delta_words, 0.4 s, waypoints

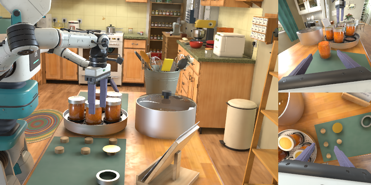R -145 404 1250, -1 100 1, -34 1 -94, 84. L -154 481 1761, 41 34 -84, -90 0 -44, 108. Camera 561, 1 26 97, 100 -5 0

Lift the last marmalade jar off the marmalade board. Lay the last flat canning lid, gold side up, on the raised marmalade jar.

R right 54 down 42 near 81 ccw 21 tipright 1 L up 1
